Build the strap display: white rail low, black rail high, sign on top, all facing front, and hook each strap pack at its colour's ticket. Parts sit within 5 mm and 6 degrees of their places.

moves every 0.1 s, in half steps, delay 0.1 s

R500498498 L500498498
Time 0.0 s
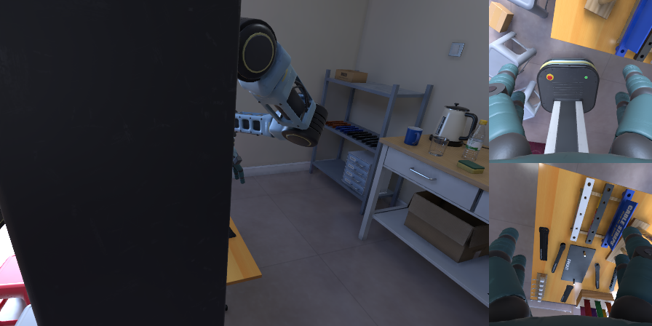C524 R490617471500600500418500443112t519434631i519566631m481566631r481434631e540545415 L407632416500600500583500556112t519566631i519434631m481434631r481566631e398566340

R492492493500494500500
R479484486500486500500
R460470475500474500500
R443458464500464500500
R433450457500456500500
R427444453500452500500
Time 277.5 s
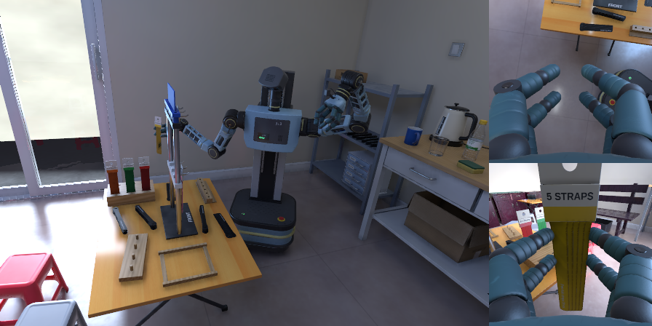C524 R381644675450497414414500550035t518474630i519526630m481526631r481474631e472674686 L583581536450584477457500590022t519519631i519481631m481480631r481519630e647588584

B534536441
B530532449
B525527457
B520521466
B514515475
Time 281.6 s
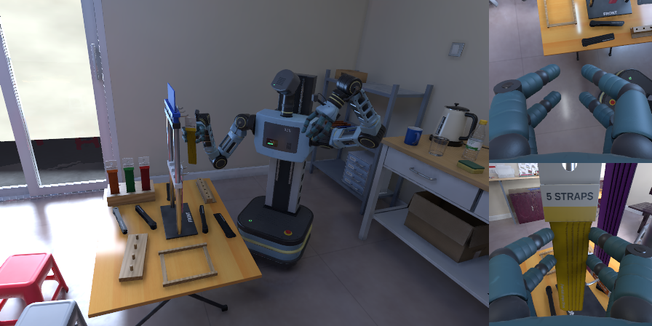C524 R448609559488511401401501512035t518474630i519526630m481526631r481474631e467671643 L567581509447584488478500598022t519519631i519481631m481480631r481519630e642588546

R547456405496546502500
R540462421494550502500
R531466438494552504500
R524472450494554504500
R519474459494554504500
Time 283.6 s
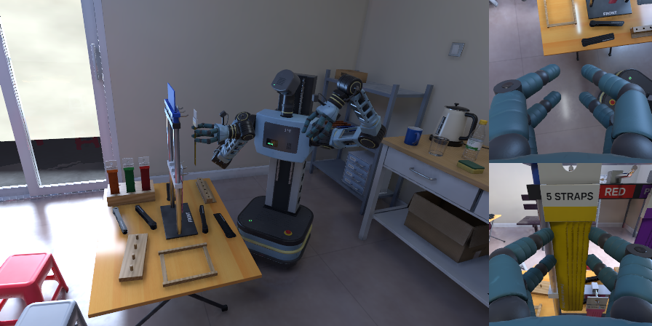C524 R457595531407500464464500593035t518474630i519526630m481526631r481474631e480648598 L567581509446584488478500598022t519519631i519481631m481480631r481519630e642588546

hold
R484500497498502500500
R472500494498504500500
R463500489
R463502489
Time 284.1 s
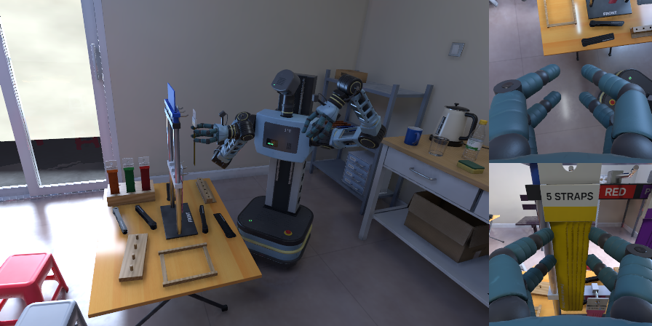C524 R455595530406500465465500594035t518474630i519526630m481526631r481474631e480648598 L567581509446584488478500598022t519519631i519481631m481480631r481519630e642588546

R465504489
R469508492
R471510492
R473510492
R474510494
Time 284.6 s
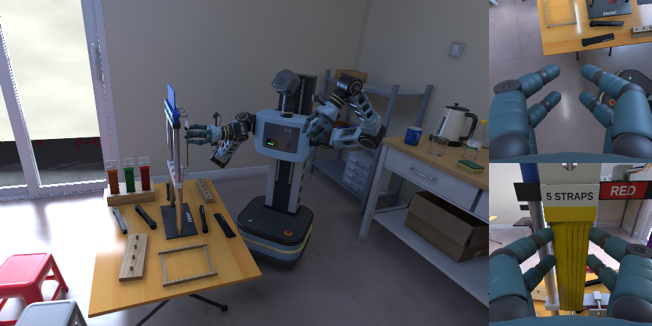C524 R449596528406500466466500594035t518474630i519526630m481526631r481474631e478648598 L567581509446584488478500598022t519519631i519481631m481480631r481519630e642588546

R478510494
R484508497e490498505
hold
hold
hold
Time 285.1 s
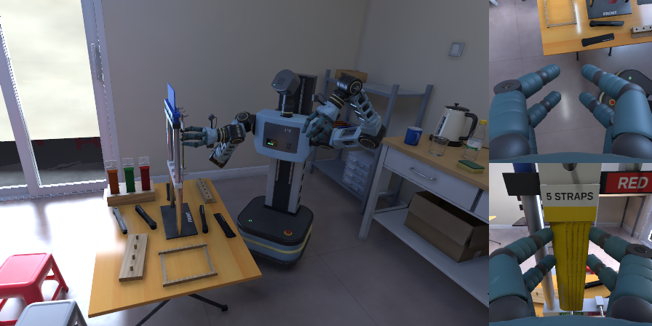C524 R445598527406500466466500594035t518474630i519526630m481526631r481474631e476648599 L567581509446584488478500598022t519519631i519481631m481480631r481519630e642588546

hold
hold
Rt500511497i500480493m500479493r500520493
Rt500499500i500499500m500501500r500501500
Rt500498500i500502500m500502500r500498500
Rt500496500i500504500m500504500r500496500
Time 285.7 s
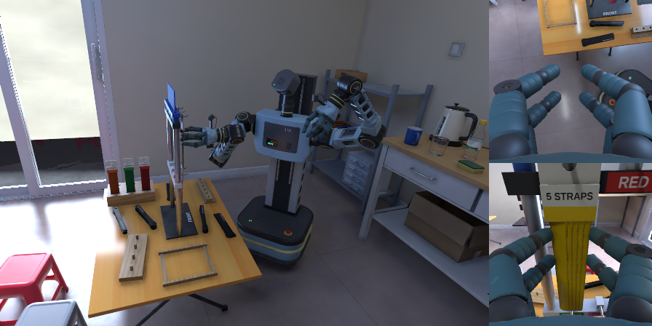C524 R445598526406500466466500594038t518473630i519527631m481527631r481473631e476648600 L567581509446584488478500598022t519519631i519481631m481480631r481519630e642588546

hold
hold
Ri500502500m500502500r500498500
hold
R504508504t500499501
R514522507m500501500
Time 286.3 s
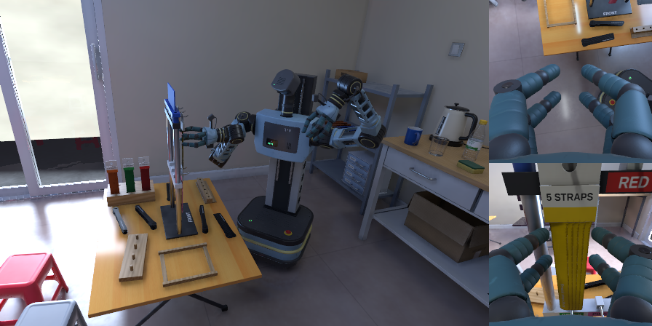C524 R445598526406500466466500594046t518469630i519531630m481531631r481469631e476648600 L567581509446584488478500598022t519519631i519481631m481480631r481519630e642588546

R527530514
R545530519
R555530518
R558538508
R558556498500502500500
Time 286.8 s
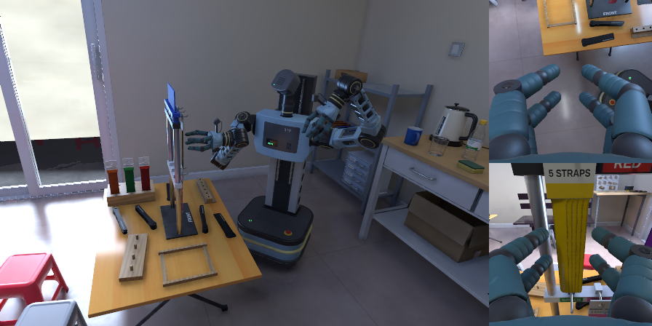C524 R453604529406500465465500594047t518468631i519531630m481531631r481469631e479652601 L567581509446584488478500598022t519519631i519481631m481480631r481519630e642588546

R565576489
R567586487e556540508
R563584487500502500500
R549566490
R531540494
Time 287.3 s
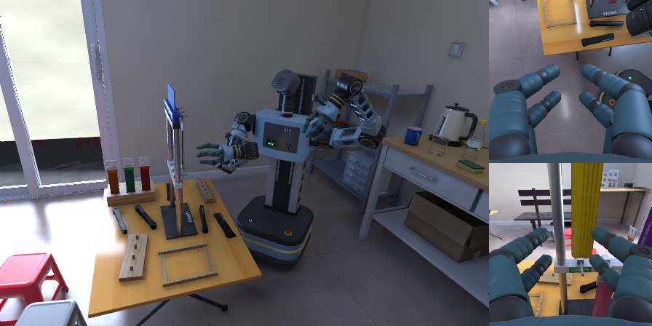C524 R464617526406500466466500594047t518468631i519531630m481531631r481469631e486658603 L567581509446584488478500598022t519519631i519481631m481480631r481519630e642588546

hold
hold
hold
hold
B500500501
B498496507
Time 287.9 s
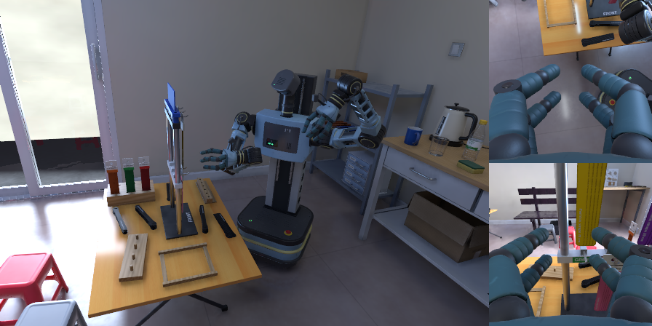C524 R467621526406500467467500594047t518468631i519531630m481531631r481469631e489660603 L567581509446584488478500598022t519519631i519481631m481480631r481519630e642588546

B495488520
B491479536
B488471550
B485465561
B484460569
